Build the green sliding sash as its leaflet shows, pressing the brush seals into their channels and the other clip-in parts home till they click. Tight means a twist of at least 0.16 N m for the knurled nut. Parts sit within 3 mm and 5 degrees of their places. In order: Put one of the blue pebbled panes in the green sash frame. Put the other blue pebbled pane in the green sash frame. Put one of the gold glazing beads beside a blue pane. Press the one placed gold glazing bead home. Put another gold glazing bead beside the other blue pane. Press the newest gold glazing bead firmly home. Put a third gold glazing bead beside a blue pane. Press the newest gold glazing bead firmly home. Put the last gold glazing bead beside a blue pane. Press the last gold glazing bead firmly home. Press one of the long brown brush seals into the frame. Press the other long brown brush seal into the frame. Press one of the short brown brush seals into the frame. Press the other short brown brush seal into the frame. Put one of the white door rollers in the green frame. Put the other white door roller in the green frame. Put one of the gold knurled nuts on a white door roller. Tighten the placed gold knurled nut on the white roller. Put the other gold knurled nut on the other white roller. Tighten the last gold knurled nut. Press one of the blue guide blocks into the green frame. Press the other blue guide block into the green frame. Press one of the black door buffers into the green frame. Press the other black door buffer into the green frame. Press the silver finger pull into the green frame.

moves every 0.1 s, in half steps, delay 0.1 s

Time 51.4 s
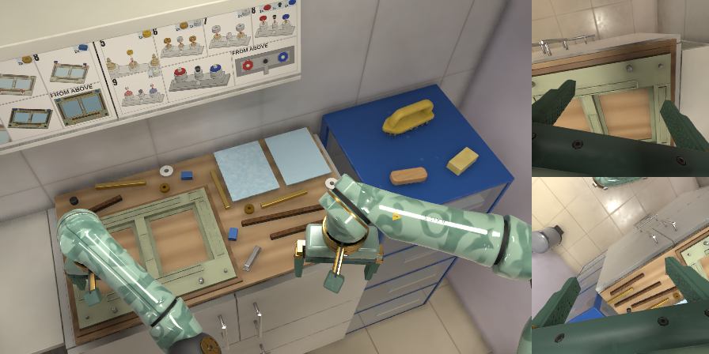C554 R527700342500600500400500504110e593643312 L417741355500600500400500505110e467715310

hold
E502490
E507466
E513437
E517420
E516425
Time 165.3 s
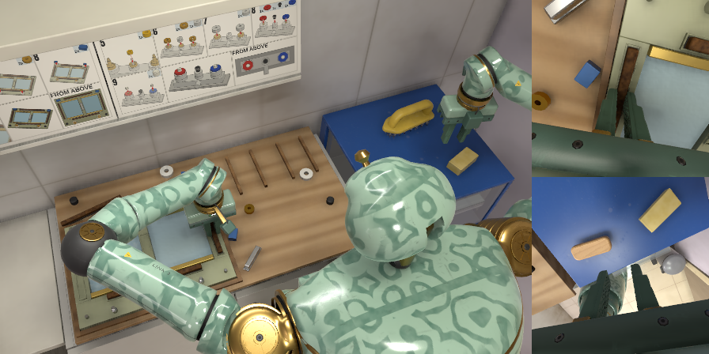C554 R609722438500600500599500510028e669686400 L466763401499600502406500465019e424684347

hold
L498498499
hold
L498492499
L501484498498500499500
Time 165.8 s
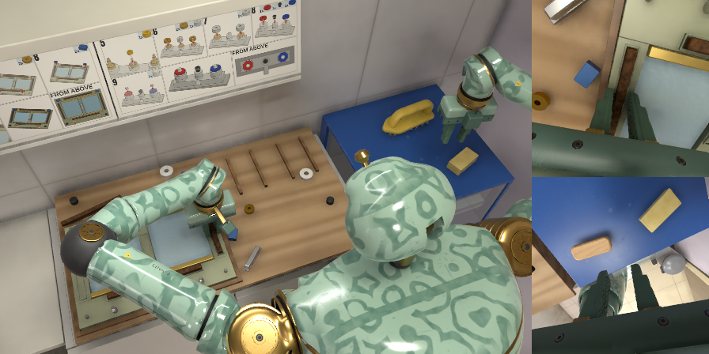C554 R609722438500600500599500510028e669686400 L466762401499600502406500465019e424684346

L501468498
L496454499500496500500
L474450501501482496500
L450458508502464494500
L423474514503444492500
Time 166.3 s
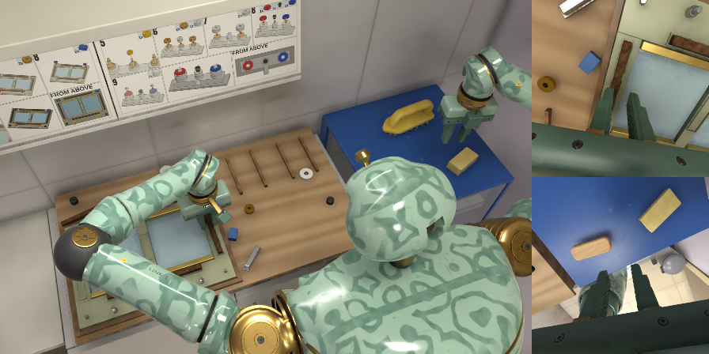C554 R609722438500600500599500510028e669686400 L461752401502600502412503453019e422681341

L407490516506432492500
L398498518507428490500
L397500516509426491500
L397500516510426493500
L398500518512426497500
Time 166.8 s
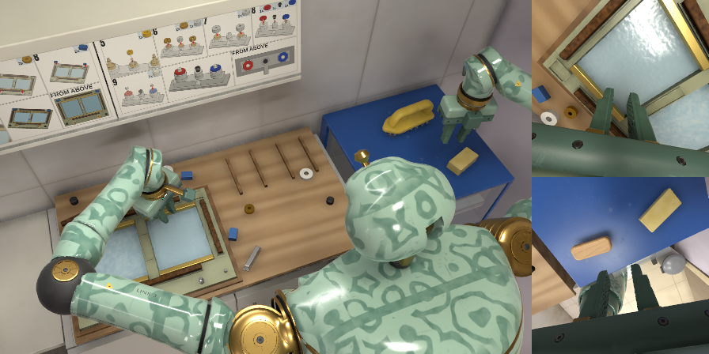C554 R609722438500600500599500510028e669686400 L435751406507599512459514410019e417686329

L398500518511426498500
L398500518513426499500
L398500518513428502500
L400500519513428502500
L401502527512430504500e503500520
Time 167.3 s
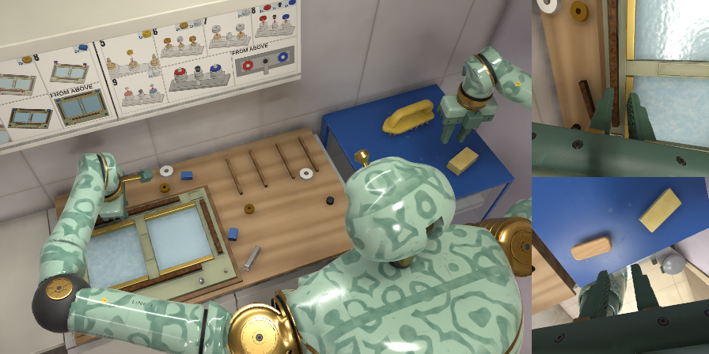C554 R609722438500600500599500510028e669686400 L407751410496597524524525406019e416690325

L406508538511436505500
L432524542506458505500
L465540541
L488540531
L495530516
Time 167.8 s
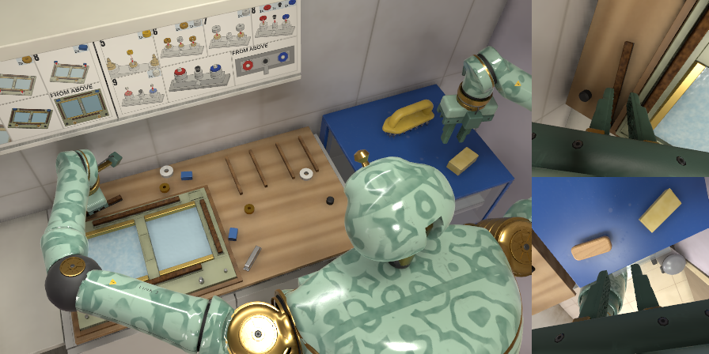C554 R609722438500600500599500510028e669686400 L392758419487596526552529419019e419692336

L501516506
L502506501
hold
hold
L502504501497500500500
L500512503494500498500
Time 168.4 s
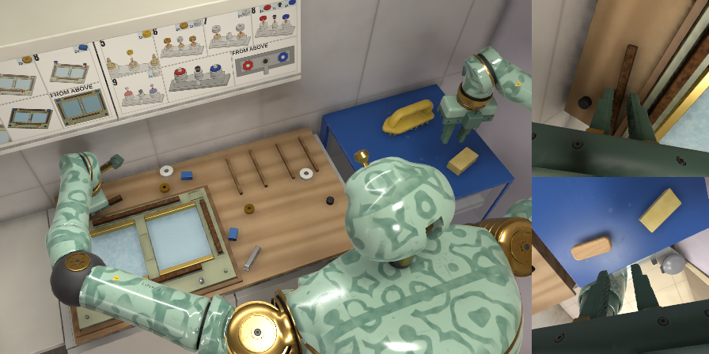C554 R609722438500600500599500510028e669686400 L392760420486596526551529419019e419693338

L498522506491500496500
L498528506488500496500
L499526504
L498518503496500499500
L497508500
